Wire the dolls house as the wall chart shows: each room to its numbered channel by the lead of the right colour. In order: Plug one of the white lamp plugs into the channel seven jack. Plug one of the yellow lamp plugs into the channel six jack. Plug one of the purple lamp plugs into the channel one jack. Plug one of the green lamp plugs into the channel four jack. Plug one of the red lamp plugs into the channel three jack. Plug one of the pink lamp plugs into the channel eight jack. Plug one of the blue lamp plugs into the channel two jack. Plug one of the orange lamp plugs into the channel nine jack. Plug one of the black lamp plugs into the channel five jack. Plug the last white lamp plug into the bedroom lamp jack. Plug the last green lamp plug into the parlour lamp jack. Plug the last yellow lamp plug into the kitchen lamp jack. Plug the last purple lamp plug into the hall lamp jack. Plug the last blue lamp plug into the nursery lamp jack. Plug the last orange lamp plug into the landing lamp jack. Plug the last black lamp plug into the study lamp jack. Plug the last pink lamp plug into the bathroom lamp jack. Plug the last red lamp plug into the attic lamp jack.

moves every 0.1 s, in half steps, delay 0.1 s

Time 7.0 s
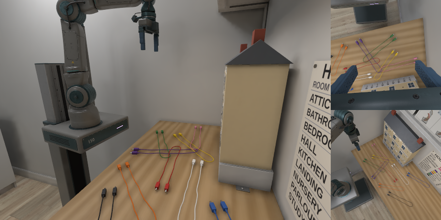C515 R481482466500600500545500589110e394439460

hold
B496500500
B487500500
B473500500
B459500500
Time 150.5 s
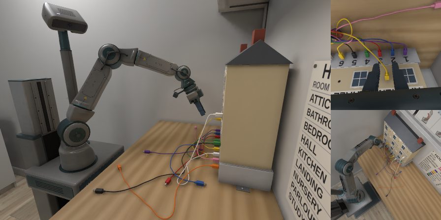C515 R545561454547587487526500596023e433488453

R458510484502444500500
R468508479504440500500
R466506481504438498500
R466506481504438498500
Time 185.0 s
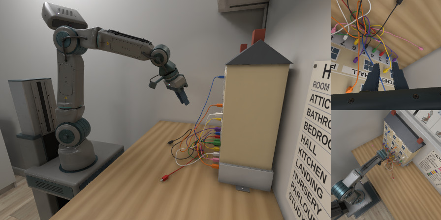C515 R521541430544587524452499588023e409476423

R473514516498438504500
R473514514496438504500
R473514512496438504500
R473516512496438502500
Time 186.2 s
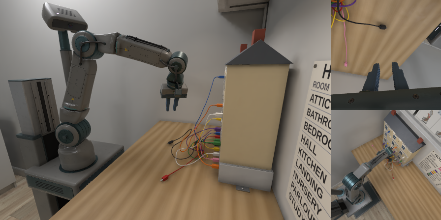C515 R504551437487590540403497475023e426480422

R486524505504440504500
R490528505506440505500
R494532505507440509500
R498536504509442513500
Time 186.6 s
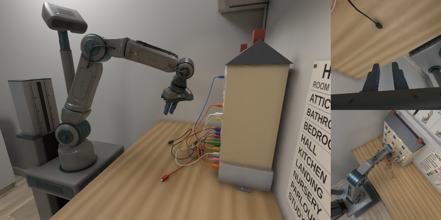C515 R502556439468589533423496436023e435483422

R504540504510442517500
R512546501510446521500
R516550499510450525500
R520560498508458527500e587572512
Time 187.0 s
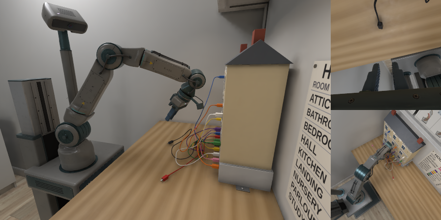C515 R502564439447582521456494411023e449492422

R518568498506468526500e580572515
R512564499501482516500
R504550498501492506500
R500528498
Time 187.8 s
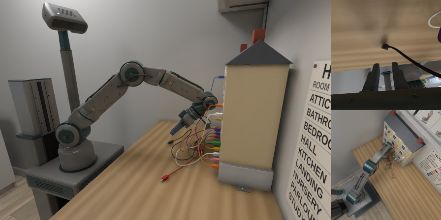C515 R506580439430571509480493402023e466507424

R494478503
R488452505500502496500
R482428506495506486500
R481422508490512477500
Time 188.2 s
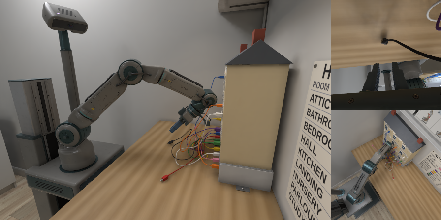C515 R505576439430571510479493402023e464504424

R487444507483518463500
R494476505478524456500
R502498502474524454500
R506512499474522456500
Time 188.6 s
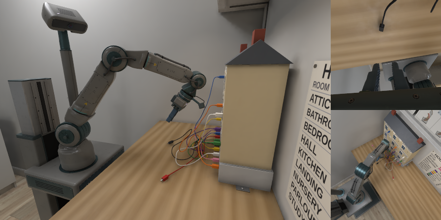C515 R502565441450586508466489407023e448491425

R512542497477516464500
R518570494482512475500
R519574492491506489500
R516556495497502494500
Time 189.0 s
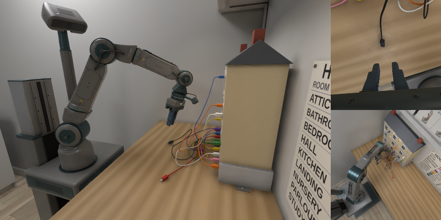C515 R504572440474596498451485414023e439486428

R506530495
hold
R500500500
hold
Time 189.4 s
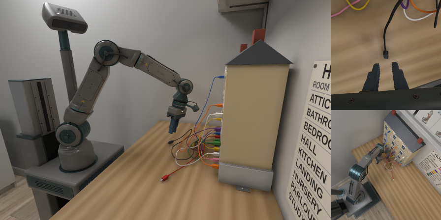C515 R506580439476597497450485415023e441487428

hold
hold
R498516498500500502497e505504508
R495532494502500502496
R494544495
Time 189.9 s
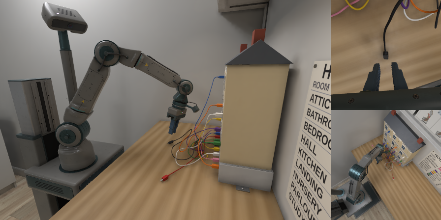C515 R506582439475597497450485415019e442487429

R493542493
R492538497502500500500
R492532499
R496518498
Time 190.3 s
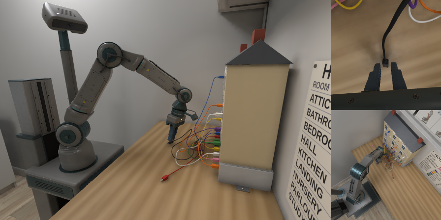C515 R505590438475597499450486414019e444489428

R498506500
hold
R500500500500500500481
R500500500
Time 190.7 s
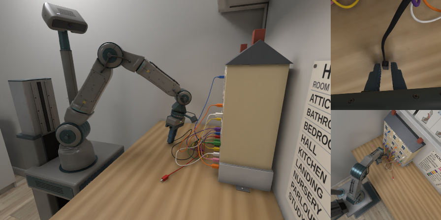C515 R504592438475597499450486414016e445489428

hold
hold
hold
hold
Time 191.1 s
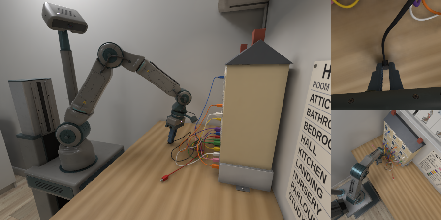C515 R504592438475597499450486414011e445489428

hold
R506476495
R510452495500502500500
R506422505500510498500
R498408522502518498500
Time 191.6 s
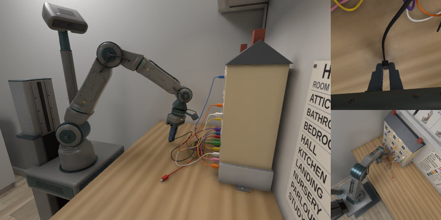C515 R505587438475597499450486415011e444488428

R484410550504534498500
R474424569506548497500
R476438570506558497500
R489446559508562499500
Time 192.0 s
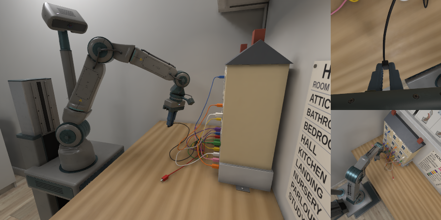C515 R503570446478597506432489428011e434483429

R504456546510564501500
R515462539510564501500
R523466530510562501500
R528472526512562499500
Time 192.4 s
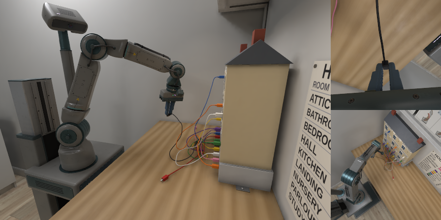C515 R503560457485597521407493464011e428481429

R534476519514562499500
R537478515514564497500
R543478508512564497500
R547482506512562495500
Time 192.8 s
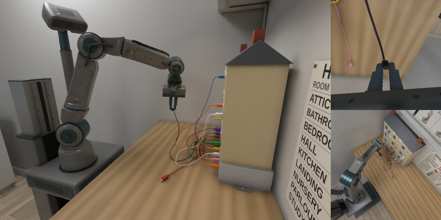C515 R509555461498594534400495507011e426480428

R549482504513562493500
R548482502513562493500
R548482500511562491500
R550482500509562489500
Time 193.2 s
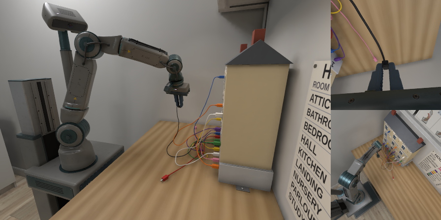C515 R519551462518590539413496549011e424479428

R550482500507562487500
R550482498507562487500
R548484498507562487500
R548482494505562486500
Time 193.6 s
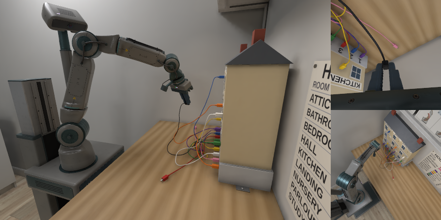C515 R529547462540586531442498582011e421479430

R548482494503562486500e499502532
R548482494501562486500
R546482494501562486500
R547482490499562484500
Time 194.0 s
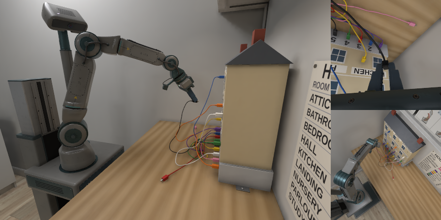C515 R539544461558581512482499598011e421479435

R551484488497560486500
R559486485495554488500
R572490476497536492500
R575494463497520494500
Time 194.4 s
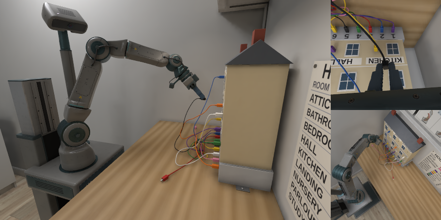C515 R550540459565575485523500597011e427483447

R550498455
R514500459
R496498474
hold
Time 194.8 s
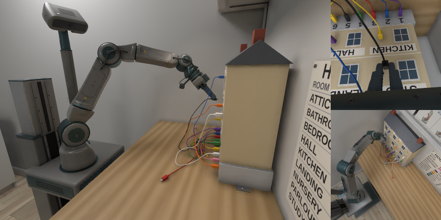C515 R560540451565573478531500595011e435488449

R500502500
hold
hold
hold
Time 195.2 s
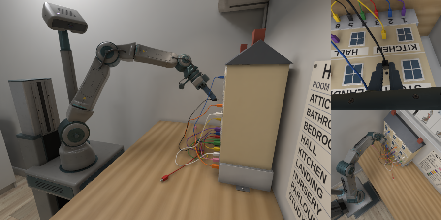C515 R559540449565573478531500595011e435487449

R502500500
R512494497
R521490492
R523492492500500498500
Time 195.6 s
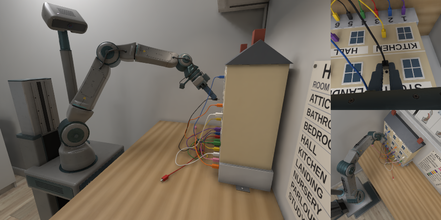C515 R561539449565573478531500595011e436488449

R519498492
R516500495
R518500494
R521500492
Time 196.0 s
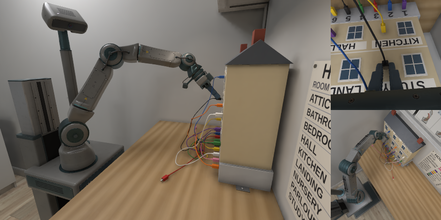C515 R564538448565573478531500595011e439489449

R527500492
hold
R520500494
hold
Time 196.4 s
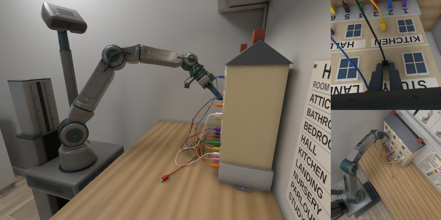C515 R566539447565573478531501595011e442491449

hold
hold
R506500499
R498500502
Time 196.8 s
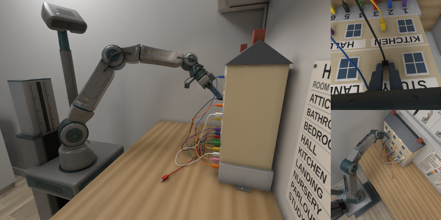C515 R566539447565573478531501595011e442491449

R496500502
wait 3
R496500500
hold
R496500502500500502512
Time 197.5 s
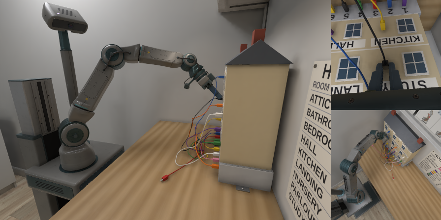C515 R566539447566572478531500595011e440490449

hold
hold
hold
R492490499
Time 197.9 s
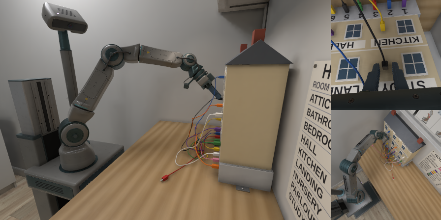C515 R566539448566572478531500595023e440490449

R474476506
R445472517
R412480530
R389494540500494502500
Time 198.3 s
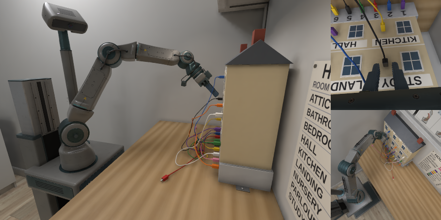C515 R560535449566572478531500595023e435487448

R380502549503484506500
R390508554503470510500
R411512558501456516500
R429512558502446518500
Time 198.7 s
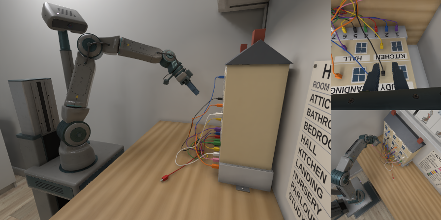C515 R538535459566574487520500598023e416479441

R441512557501440516500
R451510554499436512500
R460510552499436508500
R474508546499436506500
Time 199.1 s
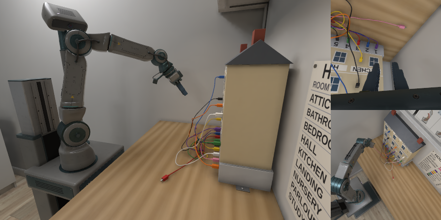C515 R525537470558581511480500598023e410476433

R486508541500436502500
R499508538502436500500
R511508533506438497500
R523506530507438493500
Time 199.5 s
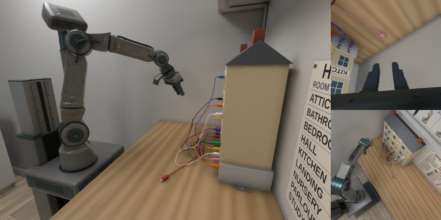C515 R521539479546582534439500580023e412477433

R534506523511438491500e566520518
R546508520513438491500e584528517
R556512515517440492500e601538511
R557536507518450494500
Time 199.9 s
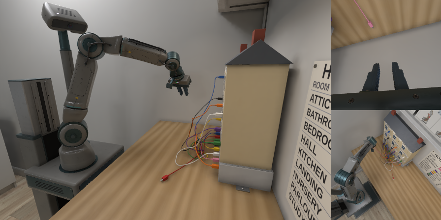C515 R528541485529577556411500546023e425481436

R554576499514464495500
R546610496508480497500
R538624493
R527624492
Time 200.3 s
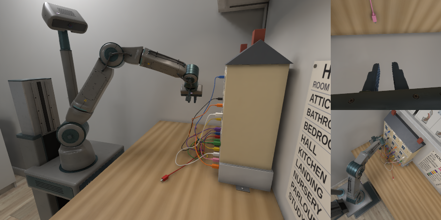C515 R539554485514571569402500521023e446490436

R519616492
R513598493e539534505
R508574495e527526508
R502544500
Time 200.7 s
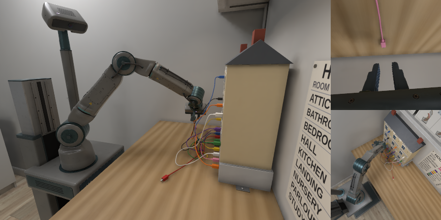C515 R544578484514571569402499520023e456498436

R500518500
R500504498
hold
hold
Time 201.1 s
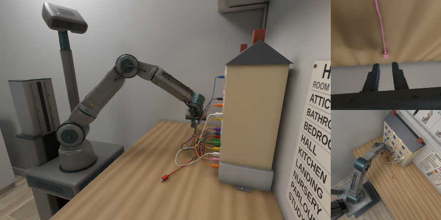C515 R544584483514571569402500520023e459501437

R501512510
R504524518
R504536526
R506538526
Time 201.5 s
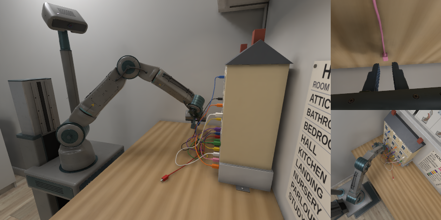C515 R544587486514571569402500520023e460502438

R504532524
R504522520
R501510512
hold
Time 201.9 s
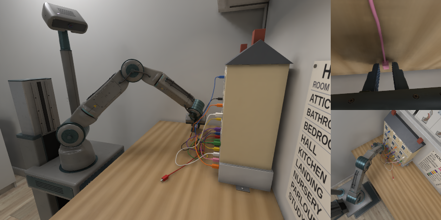C515 R545593490514571569402500520023e463505440

hold
R500500500500500500477
hold
hold
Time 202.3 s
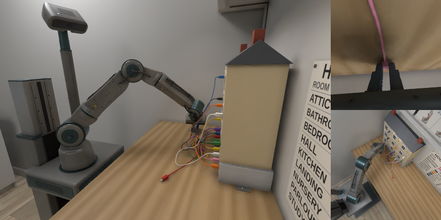C515 R545593491514571569402500520011e463505440

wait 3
R497478494
R497452488
R492420483
R489402485
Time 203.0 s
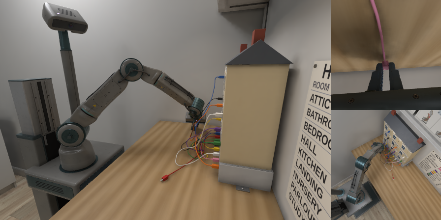C515 R545589490514571569402500520011e461503439

R481386494e448454499
R474378502e442454501
R471372509e442456499
R468372505500502500500e441460495
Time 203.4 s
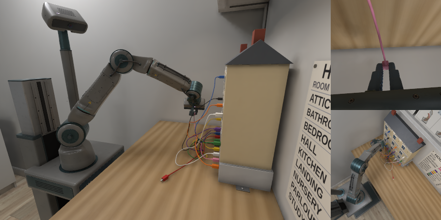C515 R541567488514571569402500521011e451494438

R465374493500508500500
R460384475500518500500
R453412442500536500500
R452442412500550500500
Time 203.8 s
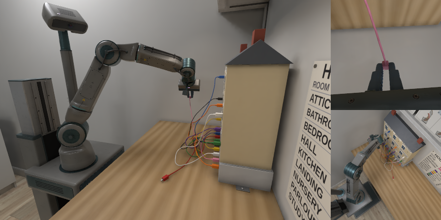C515 R534541487519571568404500527011e437485436

R454460390500558500500
R462468381498562500500
R469470376498562500500
R475468374498562500500
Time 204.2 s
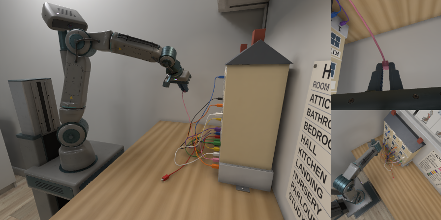C515 R525531466544570556421500562011e413476428

R485468369498562502500
R490468366500564502500
R498468362500564500500
R504468361498564500500
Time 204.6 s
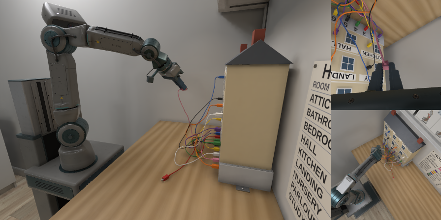C515 R521525440563571532455499589011e396475421

R510468361498562500500
R518470360498560500500
R524472361498558500500
R531474367498556502500
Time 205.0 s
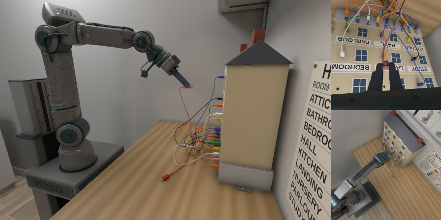C515 R522518411571571502497499600011e393475421

R550480387498544502500
R567486412498530500500
R569494444500516500500
R553498467
